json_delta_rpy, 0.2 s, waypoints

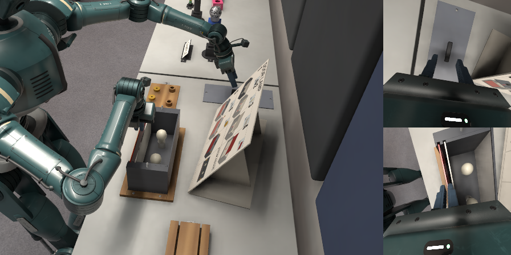R 364 18 129, 0 35 -94, 100 0 0, 6. L 661 398 76, 41 0 -91, 0 -100 0, 45. Base. Camera 573 -832 927, -4 74 -67, 99 10 5

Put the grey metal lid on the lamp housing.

{"right": {"position": {"x": 7.0, "y": -29.3, "z": 32.8}, "rotation": {"roll": 0.2, "pitch": 0.0, "yaw": 0.0}, "grip": 0.07}, "left": {"position": {"x": 14.0, "y": -2.2, "z": -28.3}, "rotation": {"roll": 0.5, "pitch": 0.0, "yaw": 0.0}, "grip": 0.28}, "base": {"forward": -0.1, "left": 0.0, "turn_left": 0.0}}
